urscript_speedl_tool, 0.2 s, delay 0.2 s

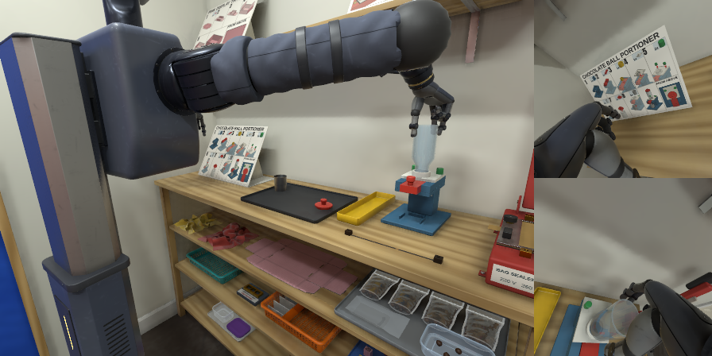R 442 81 766, -1 100 -1, 92 1 39, 73, tips 15 2 125, 24 91 125, 6 90 125, -10 40 65, -21 38 58. L -302 99 1163, 0 100 1, -31 1 -95, 72, tips 15 12 123, 15 -105 123, 6 -44 74, -10 -40 66, -21 -39 60. Base. Camera 348, -1 25 97, 100 4 0

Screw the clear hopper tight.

speedl(in_tool([-0.005, 0.001, 0.000, 0.02, 0.00, -1.65]), a=5) # right
rq_move(60) # right
set_thumb([0.000, 0.000, 0.000]) # right
set_index([0.000, 0.000, 0.000]) # right
set_middle([0.000, 0.000, 0.000]) # right
set_ring([0.000, 0.000, 0.000]) # right
set_little([0.000, 0.000, 0.000]) # right
speedl(in_tool([0.000, 0.000, 0.000, 0.00, 0.00, 0.00]), a=5) # left
rq_move(63) # left
set_thumb([0.000, 0.000, 0.000]) # left
set_index([0.000, 0.000, 0.000]) # left
set_middle([0.000, 0.000, 0.000]) # left
set_ring([0.000, 0.000, 0.000]) # left
set_little([0.000, 0.000, 0.000]) # left
set_base([0.000, 0.000, 0.00])
